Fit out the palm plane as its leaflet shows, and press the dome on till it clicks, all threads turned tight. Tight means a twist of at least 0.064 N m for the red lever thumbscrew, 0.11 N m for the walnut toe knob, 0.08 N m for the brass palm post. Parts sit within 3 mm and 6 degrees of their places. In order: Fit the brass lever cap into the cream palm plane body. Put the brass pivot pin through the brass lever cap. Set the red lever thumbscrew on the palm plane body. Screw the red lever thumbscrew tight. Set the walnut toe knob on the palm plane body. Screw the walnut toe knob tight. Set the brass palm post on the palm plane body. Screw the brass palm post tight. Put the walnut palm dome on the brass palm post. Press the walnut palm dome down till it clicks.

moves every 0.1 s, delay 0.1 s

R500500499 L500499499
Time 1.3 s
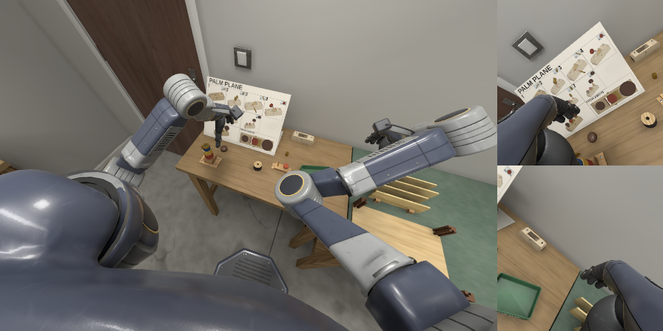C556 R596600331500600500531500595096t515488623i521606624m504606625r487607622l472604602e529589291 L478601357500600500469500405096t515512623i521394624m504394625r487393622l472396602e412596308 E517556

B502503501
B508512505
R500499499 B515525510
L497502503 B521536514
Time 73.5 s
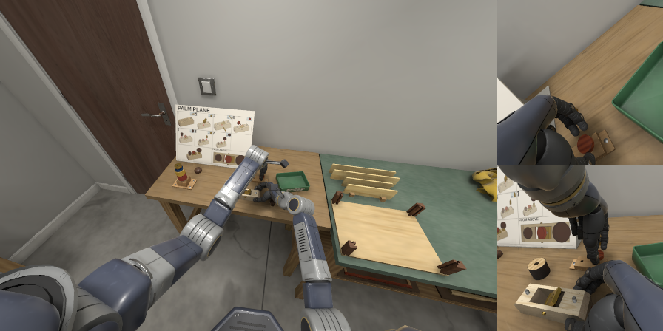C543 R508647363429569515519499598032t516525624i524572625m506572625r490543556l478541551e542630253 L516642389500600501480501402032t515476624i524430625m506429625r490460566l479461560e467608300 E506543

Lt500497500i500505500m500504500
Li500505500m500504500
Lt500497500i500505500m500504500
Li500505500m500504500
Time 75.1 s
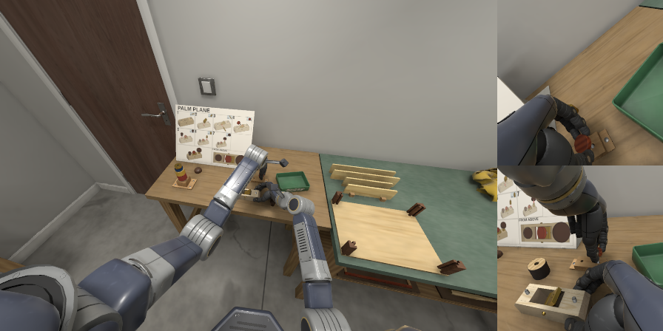C543 R508647363429569515519499598032t516525624i524572625m506572625r490543556l478541551e542630253 L515639388503600499481500402018t515471624i524439625m507437625r490460560l479460554e466609300 E506543

L479490484494489486500
L474492480492486481500r500499498l500499498
L470495477490484478500
L469496475489484477500
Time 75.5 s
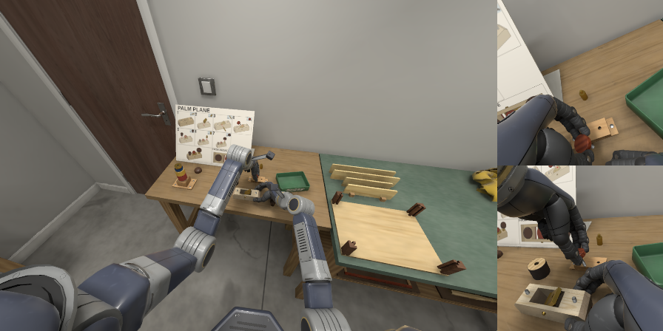C543 R508647363429569515519499598032t516525624i524572625m506572625r490543556l478541551e542630253 L505635380531595491500491400018t515471624i524440625m507437625r490459557l478459552e461617292 E506543

L469497475489484476500r499499499l500499499
L471498476489484477500
L475499477490485480500
L483501482493489485500r500498499
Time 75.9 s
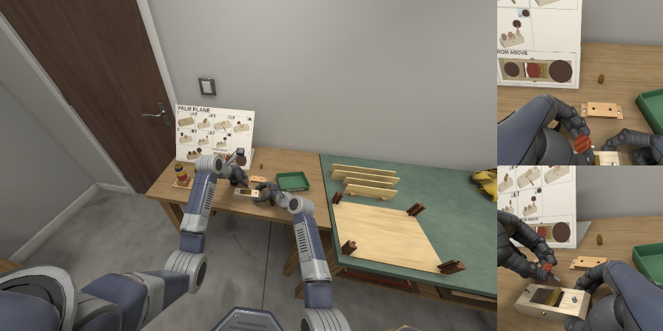C543 R509647363429569515519499598032t516525624i524572625m506572625r490543556l478541551e542630253 L493634369565575490519471406018t515471624i524440625m507437625r490458556l478458551e456625281 E506543

L491503487495493490500
L498503493497497495500
L501503497
L502502499
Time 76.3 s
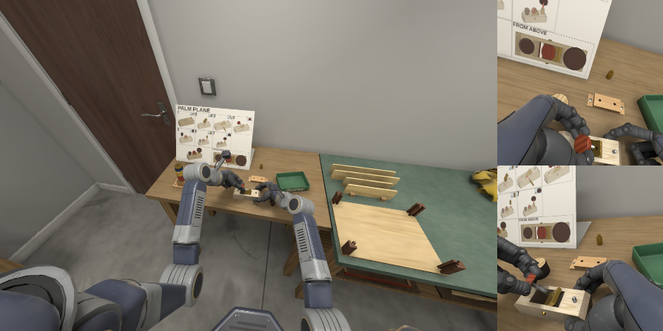C543 R509647363429569515519499598032t516525624i524572625m506572625r490543556l478541551e542630253 L492635366570570490521466408018t515471624i524440625m507437625r490457556l478458551e455627277 E506543

hold
hold
hold
L501500499500501501500
L502500500499501502500
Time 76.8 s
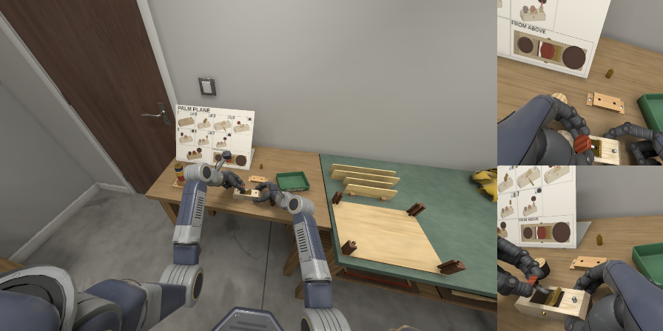C543 R509647363429569515519499598032t516525624i524572625m506572625r490543556l478541551e542630253 L492635366570571490521466408018t515471624i524440625m507437625r490457556l478458551e455626277 E506543

L503500501499501503500
L504500501499502504500
L505501500499502504500
L504502499
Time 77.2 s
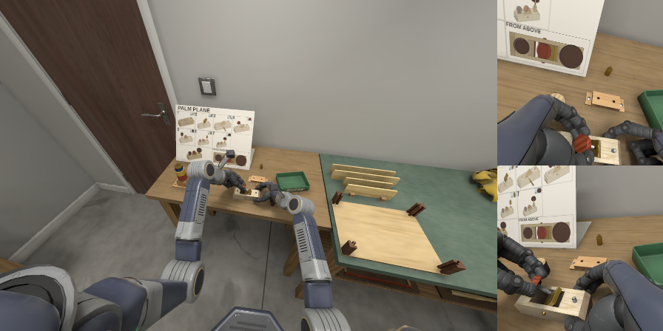C543 R509647363429569515519499598032t516525624i524572625m506572625r490543556l478541551e542630253 L493636367566574487520466408018t515471624i524440625m507437625r490457556l478458551e456625280 E506543

L503502499
L502501499
hold
L501500499
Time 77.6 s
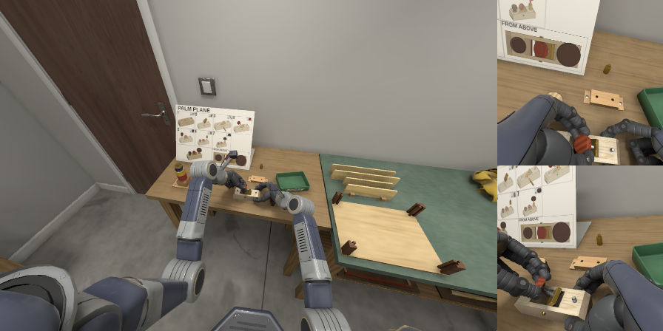C543 R509647363429569515519499598032t516525624i524572625m506572625r490543556l478541551e542630253 L495637367565574487520466408018t515471624i524440625m507437625r490457556l478458551e456625280 E506543

hold
Rt502533487i497483495m500486495
hold
L500500499500500499500
L500501498500500498500
L501503498501499497500
L501503498501499497500
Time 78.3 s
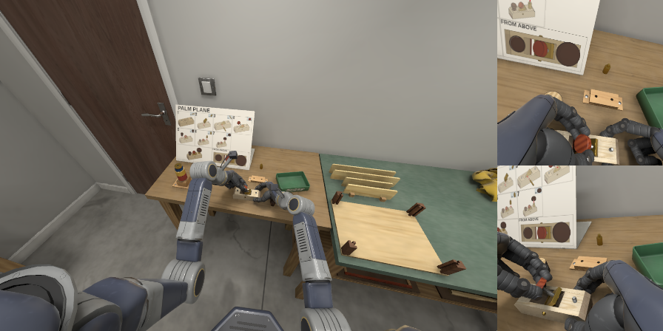C543 R509647363429569515519499598032t516525624i523572625m507572625r490543556l478541551e542630253 L495637366567573487520465408018t515471624i524440625m507437625r490457556l478458551e456626278 E506543

L501503497501499497500
L501502498501499498500
L501502498
L500502498502502499500
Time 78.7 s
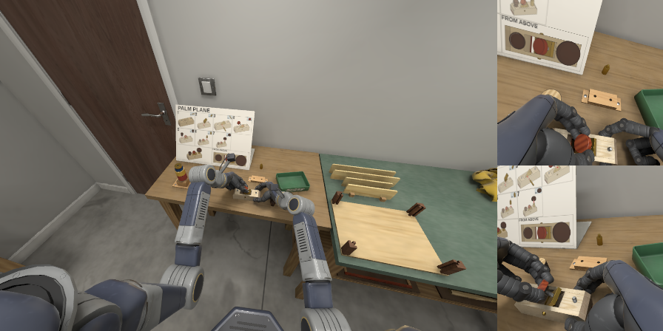C543 R509647363429569515519499598032t516525624i523572625m507572625r490543556l478541551e542630253 L495638366570571489520466408018t516471624i524439625m507437625r490457556l478458551e456627276 E506543

L500502498513514498500
L501502498525526497500
L501502498530531496500
L500502498531532495500
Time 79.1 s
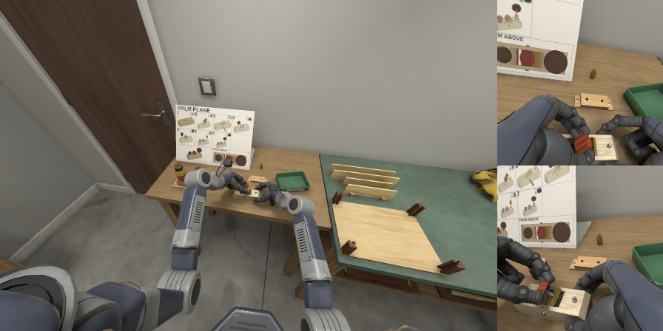C543 R509647363429569515519499598032t516525624i523572625m507572625r490543556l478541551e542630253 L495638366570571488493490401018t517471624i524439625m507437625r490457556l478458551e453628273 E506543

L500502499532532495500
L500502499532532495500
L500502499532532495500
L500502499530530495500t499491498i499504499m499505498
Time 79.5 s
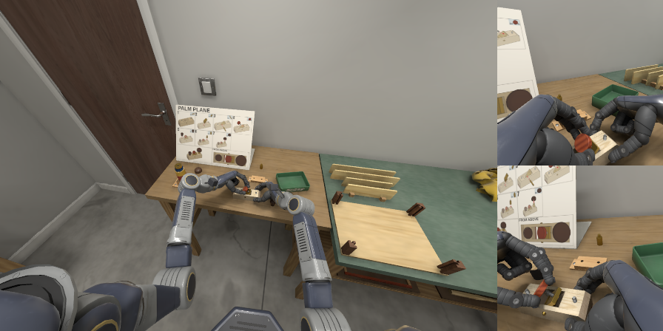C543 R509647363429569515519499598032t516525624i523572625m507572625r490543556l478541551e542630254 L495638366570571488450537422018t517471624i524439626m507437625r490457556l478458551e450626280 E506543

L500502499518519497500t499497499i500502499m500502499
L500502499504504499500t500501500i500499500m500499500
L501502499488488502500t500502500i500498500m500498500
L501501499475475505500t500503500i500497500m500497500
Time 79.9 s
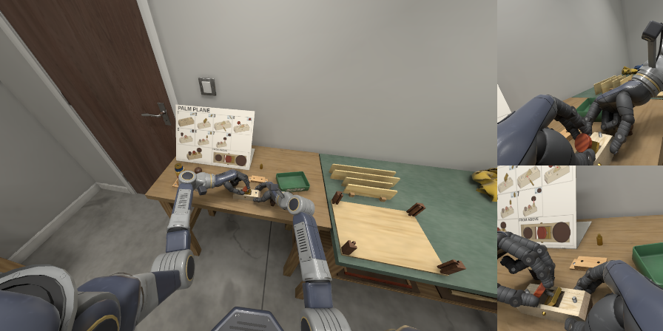C543 R509647363429569515519499598032t516525624i523572625m507572624r490543556l478541551e542630253 L495638366570570488439552440021t517472624i524437626m506436625r490457556l478458551e449625282 E506543

L501500499469469505500t500503500
L501499499469468504500t500502500
L500499499469468505500t499500500
L500499499469468505500t500499500
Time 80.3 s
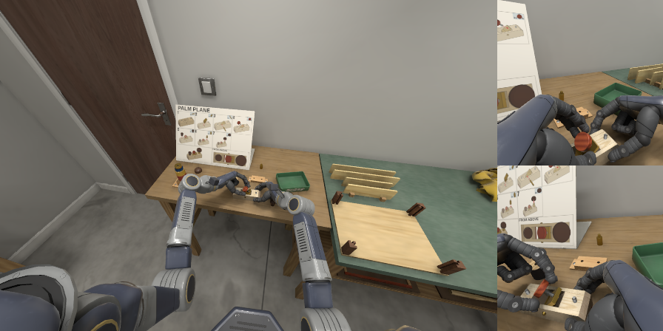C543 R509647363429569515519499598032t516525624i523572625m507572624r490543556l478541551e542630253 L495639366570571488473511404026t517475624i524435626m506433625r490457556l478458551e451629273 E506543

L501499499469468505500
L501499500471470505500t498496500i499502500m500503500r500503510l501503509
L498498500482482503500i499503499m500501499l501503508
L497497500496496500500t499493499i499505499m500503499r500502506l501502505
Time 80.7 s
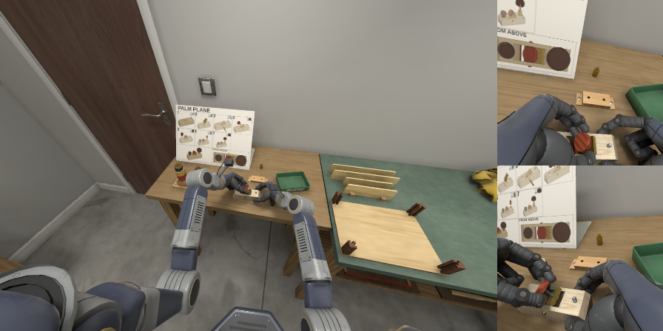C543 R508647363429569515519499598032t516525624i523572625m507572624r490543556l478541551e542630253 L495638366570571489517468407022t516473624i524435626m507435625r490459561l479460555e454627276 E506543

L497498500512513498500t500490497i499506498m499504498r500499498l500499498
L499499499525526496500t501493498i499504499m500504499r500500497l501500497
L499499499531531495500t501492498i499505499m500505499r500500497l501500498
L499499500532531495500t501491498i499506499m500505499r500500497l501499498
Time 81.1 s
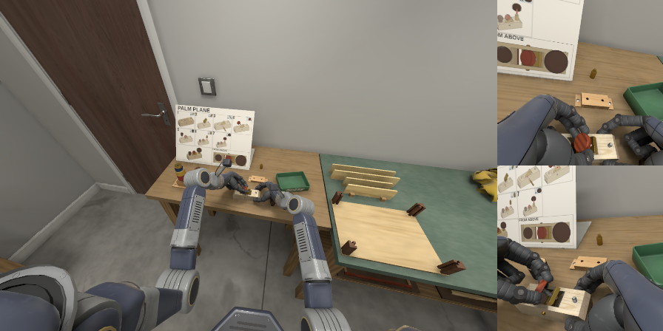C543 R509647363429569515519499598032t516525624i523572625m507572624r490543556l478541551e542630253 L495638366570571488493490401019t516470624i523437625m506435625r490459562l479460556e452628273 E506543

L499499500532531495500t500490497i499507498m500506498l500500498
L499499499532532494500t500489497r500499497l500500498
L499499499532532494500t500490497i500505498m500504498r500499497l500500498
L499499500530530495500t500493498i500504499m500503499r500500498
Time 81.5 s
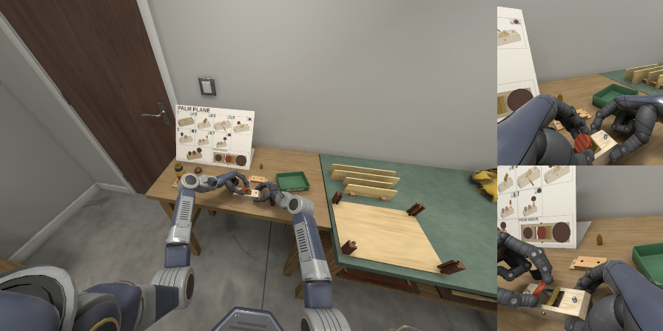C543 R508647363429569515519499598032t516525624i523572625m507572624r490543556l478541551e542630253 L495638366570571488449536422019t516471624i523438625m506436625r490459559l479460553e449626279 E506543

L499499500519518497500t500497500i500501500m500501500r500500501l500500501
L500498500505504499500t500501500i499499500m500499500
L500499499488488502500t500502500i499498500m500498500r500500502
L500499498475475504500i500498500m500498500
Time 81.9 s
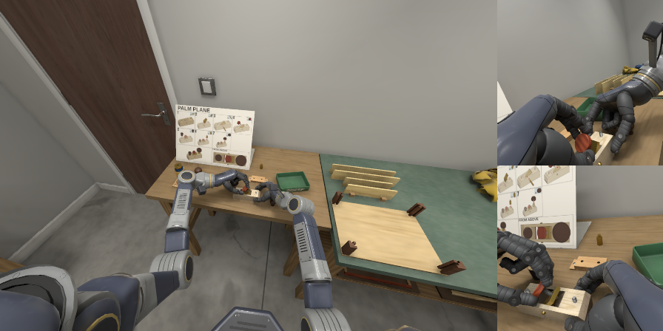C543 R509647363429569515519499598032t516525624i523572625m507572624r490543556l478541551e542630253 L494638366570571488441548435022t516473624i523436625m506435625r490459559l478460554e449625282 E506543

L500499498470469504500
L501499499469468504500m500499500
L501499499468468505500
L501499500469468505500
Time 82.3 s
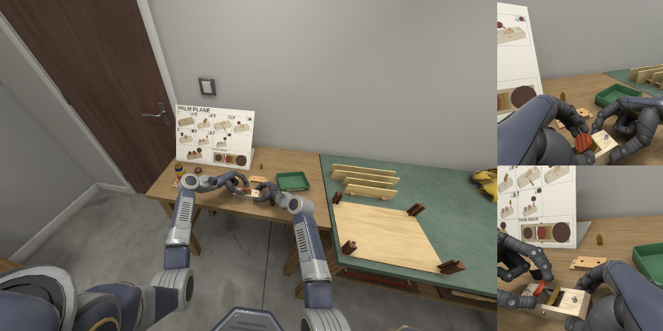C543 R509647363429569515519499598032t516525624i523572625m507572624r490543556l478541551e542630253 L494638366570571488473511404024t516473624i524435625m507433625r490459560l479460554e450628273 E506543

Rt501533487i499483496m499486496 L501500500469468505500
L500499499471470504500t499496500m500503500r500501507l500501506
L499499499482482503500t499497500i500502500m500501500r500501506l500501505
L500500500496496501500t500493498i499504499m500503499r500500503l500500502
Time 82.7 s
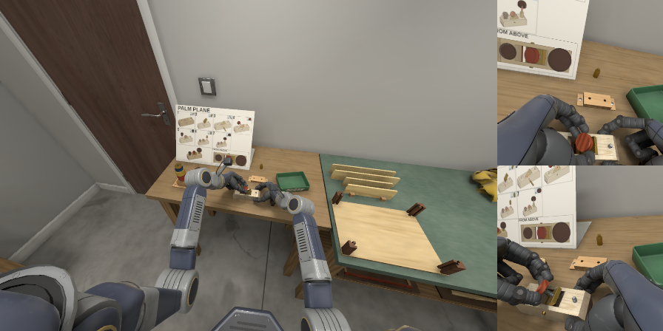C543 R508647363429569515519499598032t516525624i524572625m507572625r490543556l478541551e542630253 L494637366570570489517468407022t516472624i524435625m507434625r490460563l478461557e453627276 E506543

L500500500512513498500t501490497i499506498m500504498r500500497l501499497
L500500499525526496500t500493498i499505499m500502499l501499497
L500500499530531495500t500492499i500505499m500503500r500500497l501499498
L499500499532531495500t500491498i499506499m500503499r500500497l500500498
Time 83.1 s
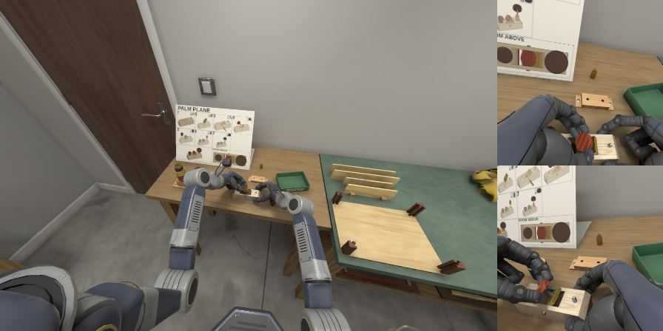C543 R509647363429569515519499598032t516525624i524572625m507572625r490543556l478541551e542630253 L495638366570571488493490401019t516470624i523436625m507435624r491460562l479460556e451628273 E506543

L499500499532531495500t500490497m500504499l500500498
L500500499532532495500t500489497i499507498r500500497l500500498
L500500500532532495500t500490497l500499498
L500499500529529495500r499499498l500499498
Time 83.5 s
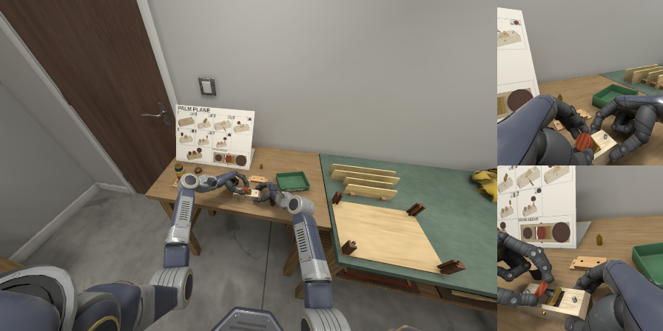C543 R509647363429569515520499598032t516525624i524572625m507572625r490543556l478541551e542630253 L494638366570571488449537422019t516469624i524436626m507435625r491460559l479460553e448626280 E506543

L500499499518518497500
L500499499507506499500
Lt500492498i499505499r500499499l500499499
L500499499500500500500
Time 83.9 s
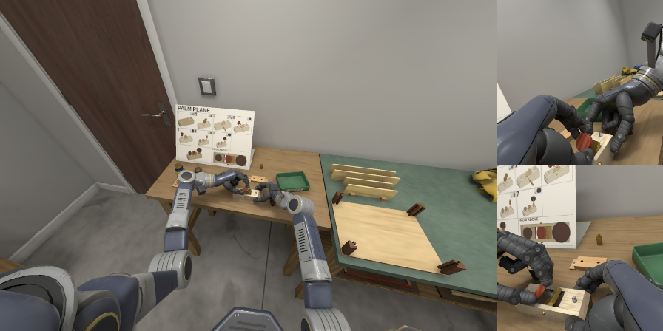C543 R509647363429569515519499598032t516525624i524572625m507572625r490543556l478541551e542630253 L494638366570570489436554445019t516470624i524436625m507435625r490459557l478459552e447623284 E506543

Lt500494498m500502499r500499499
Lt500496499i499504499
Lt500498500i500501500m500501500
L501500499497498501500t500501500i500499500m500499500
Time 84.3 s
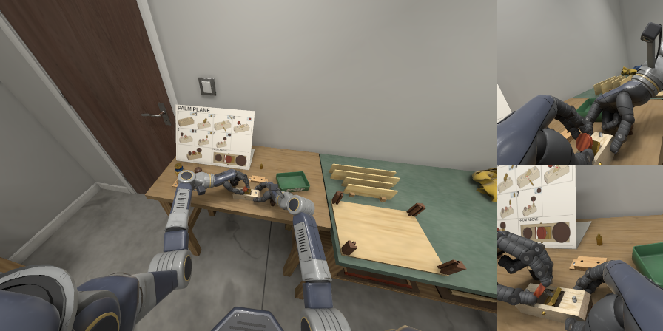C543 R509647363429569515519499598032t516525624i524572625m507572625r490543556l478541551e542630253 L494638366570570488436554445020t516471624i524436626m507435625r490458556l478458551e447623284 E506543

L501500499486487502500t500501500i500497500m500498500r500501501
L501500499475475504500t500501500m500498500
L500499498470469505500
L500499499469468505500m500499500
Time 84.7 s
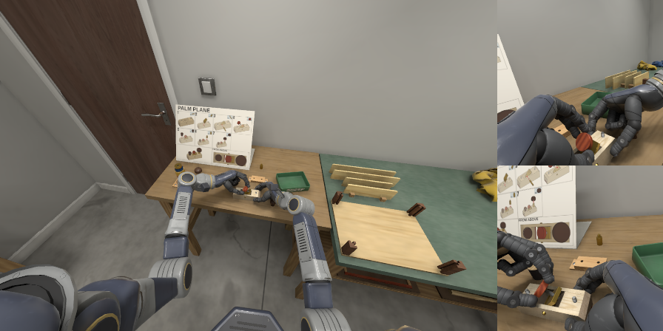C543 R509647363429569515519499598032t516525624i524572626m507572625r490543556l478541551e542630253 L494638366570571488452533419024t516472624i524434626m507433625r490459557l478458551e449627276 E506543

L501499499469468505500
L501499500469468505500m500501500
L501499499469468505500i500499500m500501500r500500501l500501501
L500499500471470505500t499497500i500504499m500503500r500500509l501503508
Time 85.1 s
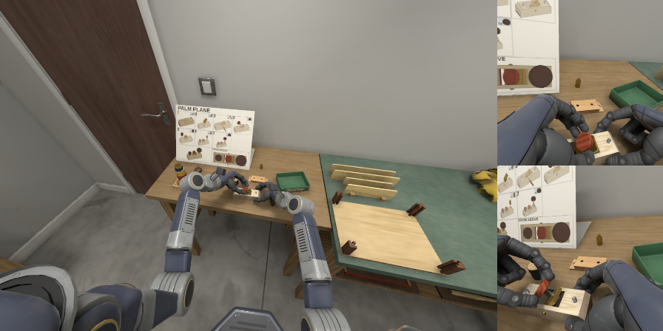C543 R509647363429569515519499598032t516525624i524572626m507573625r490543556l478541551e542630253 L495638366570570488497487401024t516472624i524433626m507433625r490459557l478458551e451628274 E506543

L500499500482482503500t500497499i500503499m500501500r500500508
L500500500496496500500t500493498i499505499m500502499r500500504l501501504
L500500500513513498500t501488497i499506499m499504498r500500497l500499498
L500500499525526496500t501488497m499505498r500500497l501500497
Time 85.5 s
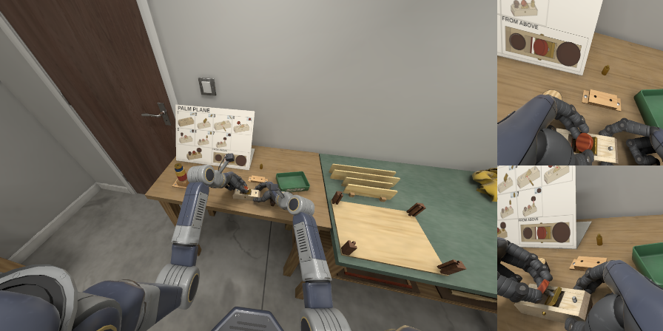C543 R508647363429569515519499598032t516525624i524572626m507572625r490543556l478541551e542630253 L495638366570570489515470406020t515471624i523435625m507434625r490460564l479461558e452628275 E506543

L500500499530531495500r500500497l501500498
L500500500532531495500i499507498r500500497l500499498
L499500500532531495500l500500498
L499500499532532495500r500500497l500500498e498494518
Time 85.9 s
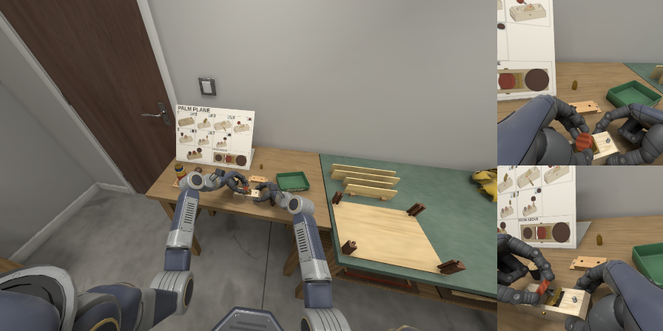C543 R509647363429569515520499598032t516525624i524572626m507573625r490543556l478541551e542630253 L495638366570571488464520409019t515470624i524436625m506435624r490460560l479460554e449628275 E506543

L500500499532532495500r500499497l500499498
L501499499530530495500t500492498i499505499m500503499r500499499l500500499
L500499500518518497500t500497500i500502500m500501500r500500501
L500499500504503499500t500501500i500499500m500499500l500501501
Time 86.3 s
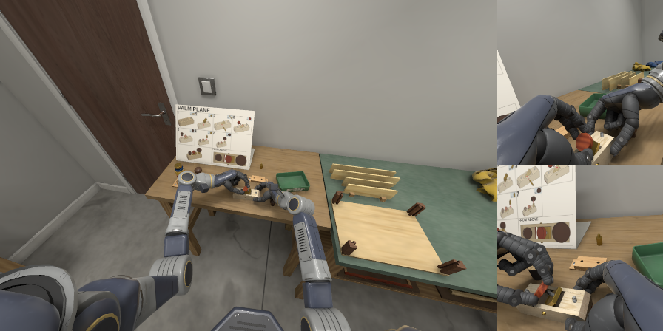C543 R509647363429569515519499598032t516525624i524572626m507572625r490543556l478541551e542630253 L494637366570570488437553443019t515470624i524436625m506435624r490459558l479460552e447623285 E506543

L500499499488487502500t500502500i500498500m500498500
L501500498475475505500
L501500498469469505500
L501499499469468505500m500501500
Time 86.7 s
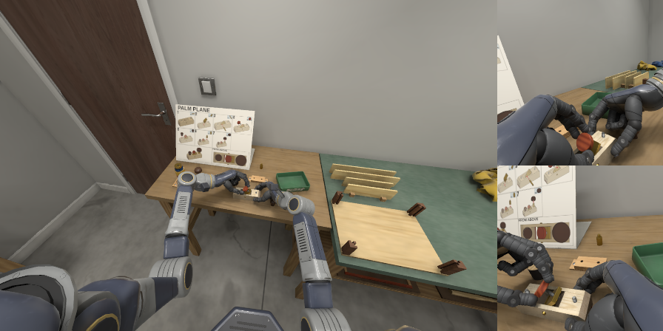C543 R509647363429569515520499598032t516525624i524572626m507573625r490543556l478541551e542630253 L494638366570571488452534419023t515472624i524434626m506434624r490460559l478460553e449627276 E506543

L501499499469468505500
L500499500469468505500i500499500r500500501l501500501
L500499500469468505500t500501500m500499500r500500503l500500502
L501499500471470504500t500498500i500503500m501502501r500500507l500501506
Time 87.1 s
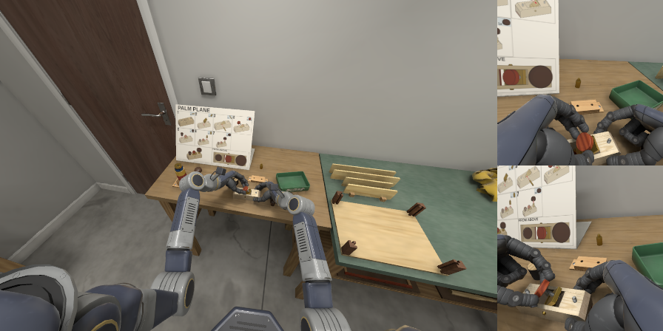C543 R509647363429569515520499598032t516525624i524572626m507573625r490543556l478541551e542630253 L494638366570571488497487401023t515472624i524433626m506435624r491460560l479460554e451628274 E506543

L500499499482482503500t500496499i500504499m501500500r500500505
L500499499496496501500t501491498i499505498m500503499r499499501l501500501
L500500499512513498500t501488497i499506498m500505498r500500497l501499497
L500500499525526496500r500500497l501499497
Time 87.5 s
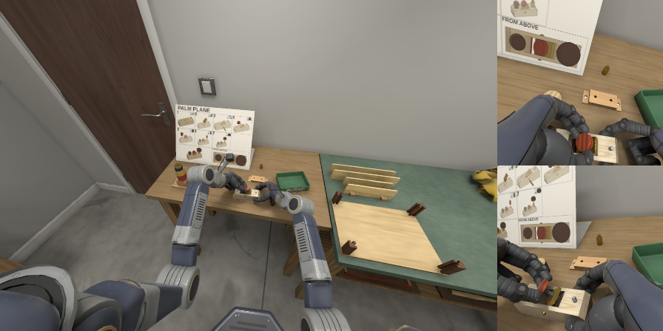C543 R508647363429569515519499598032t516525624i524572626m507573625r490543556l478541551e542630253 L495637366570570489515470406020t515470624i523435625m506435624r490459564l479461558e452627275 E506543

L499500499530531495500r500500497l501500498
L500499500532531495500r500500497l500500498
L500500500532531495500l500500498
L500500499532532495500r500500497l500500498
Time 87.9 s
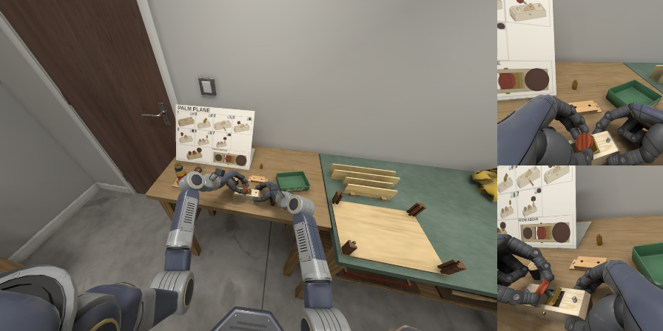C543 R509647363429569515520499598032t516525624i524572626m507573625r490543556l478541551e542630253 L495638366570571488469515406019t515470624i523436625m507436624r490460560l479461555e449628275 E506543

L500499499532532495500l500499498
L500499499530529495500t500492498i500504499m500503499
L500499500518518496500t500497500i500501500m500501500r500500501l500500501
L500499500504504499500t500501500i500499500m500499500
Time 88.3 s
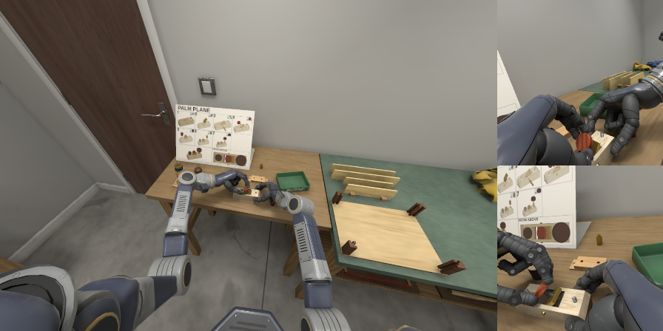C543 R509647363429569515519499598032t516525624i524572626m507572625r490543556l478541551e542630253 L495638366570570488437553443019t515470624i524436625m507436625r490460558l479460552e447623285 E506543

L500499499488487503500t500502500i500498500m500498500
L501500498475474505500
L501499498470469505500
L501499499469469504500
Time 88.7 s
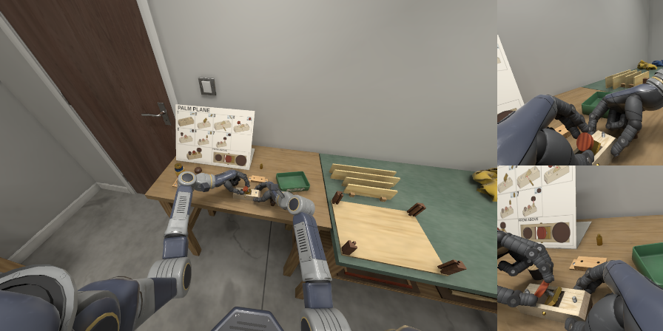C543 R509647363429569515520499598032t516525624i524572626m507573625r490543556l478541551e542630253 L494638366570571488452534419023t515472624i524434625m507434625r490460559l479460554e448627276 E506543

L501499500469468504500r500500502l500500502
L501499499469468505500
L500499499468468505500
L500499500471470505500t500498500i500503500m500503500r500500505l501501504
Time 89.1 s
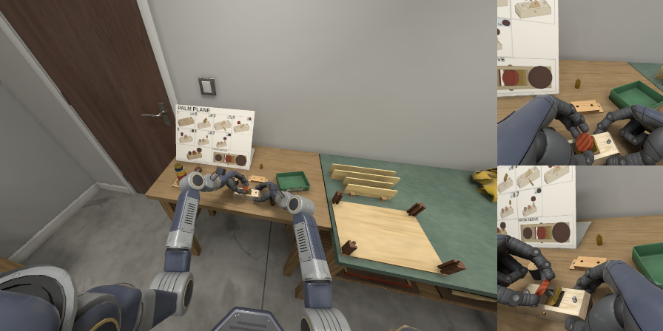C543 R509647363429569515519499598032t516525624i524572626m507573625r490543556l478541551e542630253 L495638366570570488496487401023t515472624i524434625m507434625r490460561l478460556e451628274 E506543

L500499500482482503500t500497500i500501500m500501500
L500500500496496501500t501492498i499503499m500503499r499500501l500500501
L500500499512513498500t501488497i499504499m499504498r500500497l500500497
L500500499525526496500r500500497l501500497
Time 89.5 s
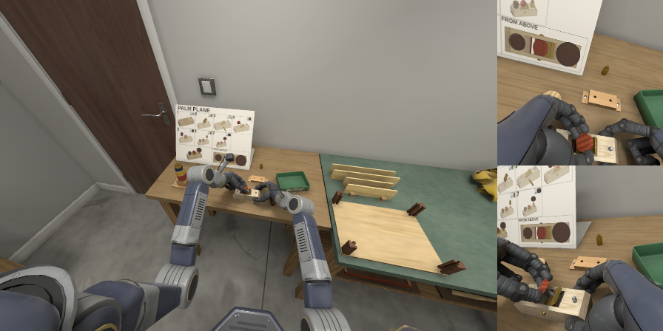C543 R508647363429569515519499598032t516525624i524572626m507573625r490543556l478541551e542630253 L495637366570570488510474404020t515470624i523435625m506435625r490460564l479461558e451627276 E506543

L500500499530530495500i499505499m500505498r500500497l501499497
L500500499531531495500r500500497l501499498
L500500500532532495500i499506499l500500498
L500500500532532495500t500489497m500505499r500500497l500500498
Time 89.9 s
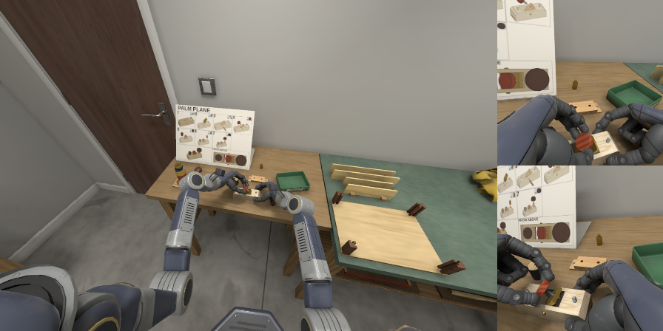C543 R509647363429569515520499598032t516525624i524572626m507573625r490543556l478541551e542630253 L495638366570571487469514406019t515470624i523435625m506435624r490460560l479460555e448628275 E506543

L500500499532532495500
L500499499530529495500
L500499499519518496500r500499498l500499498
hold
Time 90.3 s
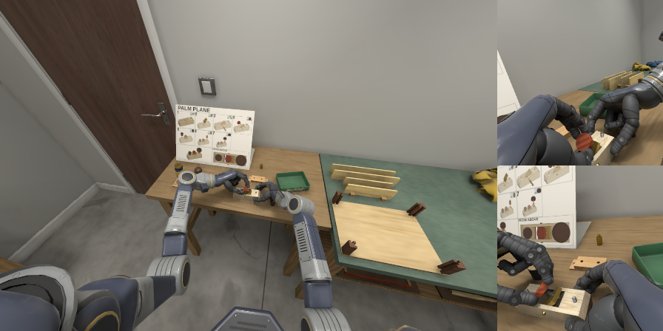C543 R509647363429569515519499598032t516525624i524572626m507572625r490543556l478541551e542630253 L495637366570570488437553443019t515470624i523436625m506435625r490460558l479460553e446623284 E506543

hold
Lr499499499l500499499
Lt500492498i500504499m500504499
Lt500497500i500501500m500501500r500499500
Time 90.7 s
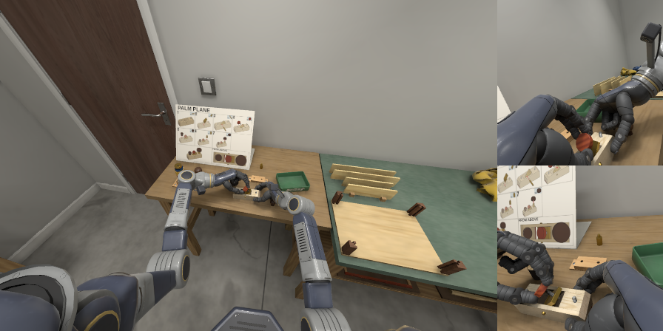C543 R509647363429569515519499598032t516525624i524572626m507573625r490543556l478541551e542630253 L495637366570570488436555446019t515470624i523436625m507435625r490459556l478459551e446623285 E506543

L500499499498498501500t500501500i500499500m500499500r501501501l500501501
Rt503532487i497482495m499486496 L500500499486487503500t500502500i500498500m500498500
L501500499475475504500
L501499499470469505500
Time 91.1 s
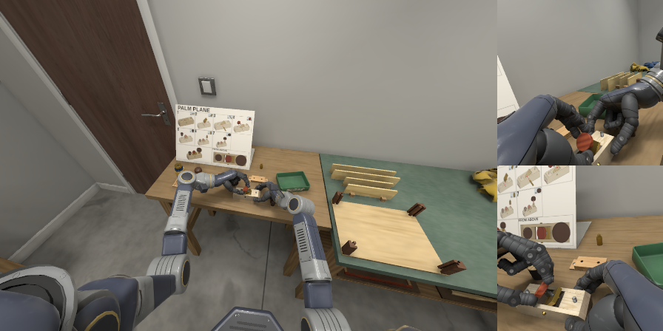C543 R509647363429569515519499598032t516526624i523572625m506573625r490543556l478541551e542630253 L495638366570570487447539425023t515472624i524434626m507433625r491459557l478460552e447626279 E506543

L501499499469468505500
L501499499469468505500
L501499500469468505500i500499500r500500502l501500502
L501499500469468505500t500501500l500500503
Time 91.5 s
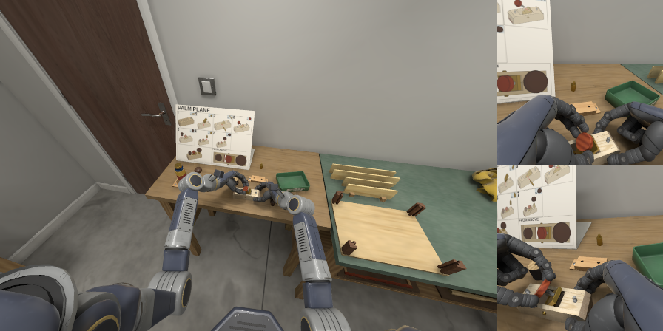C543 R509647363429569515519499598032t516526624i523572625m506573625r490543556l478541551e542630253 L495638366570570488490493401024t515472624i524433625m507433625r491460558l478460552e449628273 E506543

L500499500471470505500t500497500i500503500m500504500r499500508l501501508
L499499499482481503500t501496499i500503499m500502499l501501506
L500500499496496500500t501492499i499505499m500504499r499500503l501500502
L500500499512513498500t501488497i499506499m499505498r500500497l500500497
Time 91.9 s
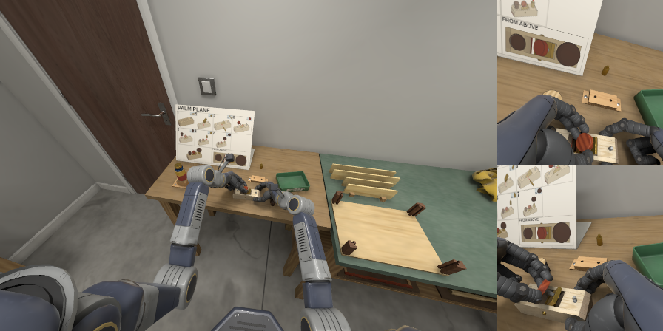C543 R508647363429569515519499598032t516526624i523572625m506573625r490543556l478541551e542630253 L495637366570570489518467407020t515471624i524435625m507435625r490460565l479461559e451627277 E506543

L500500499525525496500i499506499r500500497l500500497
L500500499530530495500t501489497i499507498m500505498r500500497l500500498
L500500499532532495500t501489497m500505498r500500497l501499498
L500500500532532495500l501499498
